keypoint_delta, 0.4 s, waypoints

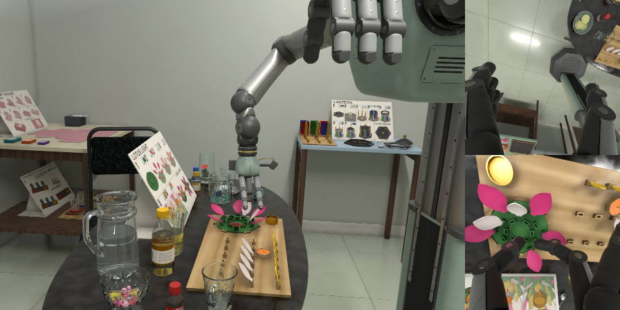R 58 420 1205, 2 100 -8, 14 -8 -99, 14, tips 0 -36 145, 23 101 130, 0 -4 137, -23 103 129. L 105 -20 427, 0 100 0, -13 0 99, 126, tips 0 76 145, 23 -74 147, 0 -74 147, -23 -74 147. Base. Camera 530, 1 22 98, 100 -3 0

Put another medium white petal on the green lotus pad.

R484501398494500501541498517t500500500i500501499m500501500r500500500 L501500500499500499499501499 B500500500
